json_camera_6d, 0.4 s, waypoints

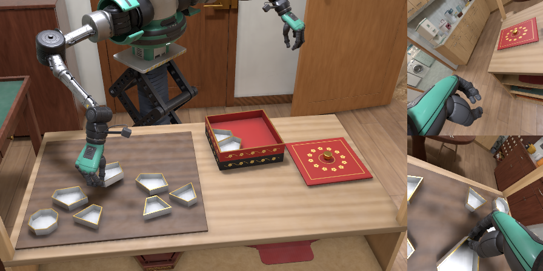R -332 147 1359, 6 70 71, -38 67 -63, 0, tips 15 39 124, 24 52 126, 7 52 125, -10 40 59, -21 40 53. L 372 -380 1795, 1 81 59, -78 -36 51, 13, tips 15 -33 124, 24 -60 125, 7 -61 125, -10 -40 66, -22 -39 60. Base. Camera 965, 0 -81 -59
{"right": {"position": [-0.332, 0.147, 1.359], "rotation": [0.923, 0.231, -0.309, -0.381, 0.673, -0.634], "gripper": 0.000, "thumb": [0.015, 0.039, 0.124], "index": [0.024, 0.052, 0.126], "middle": [0.007, 0.052, 0.125], "ring": [-0.010, 0.040, 0.059], "little": [-0.021, 0.040, 0.053]}, "left": {"position": [0.372, -0.380, 1.795], "rotation": [-0.625, 0.466, -0.627, -0.781, -0.362, 0.509], "gripper": 0.013, "thumb": [0.015, -0.033, 0.124], "index": [0.024, -0.060, 0.125], "middle": [0.007, -0.061, 0.125], "ring": [-0.010, -0.040, 0.066], "little": [-0.022, -0.039, 0.060]}, "base": [0.000, 0.000, 0.000]}

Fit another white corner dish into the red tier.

{"right": {"position": [-0.307, 0.081, 1.330], "rotation": [0.948, 0.191, -0.253, -0.313, 0.692, -0.651], "gripper": 0.000, "thumb": [0.018, 0.060, 0.116], "index": [0.021, 0.041, 0.121], "middle": [0.005, 0.044, 0.121], "ring": [-0.010, 0.041, 0.057], "little": [-0.021, 0.041, 0.051]}, "left": {"position": [0.372, -0.380, 1.795], "rotation": [-0.625, 0.466, -0.627, -0.781, -0.362, 0.509], "gripper": 0.013, "thumb": [0.015, -0.033, 0.124], "index": [0.024, -0.060, 0.125], "middle": [0.006, -0.061, 0.125], "ring": [-0.010, -0.040, 0.066], "little": [-0.021, -0.039, 0.060]}, "base": [0.000, 0.000, 0.000]}
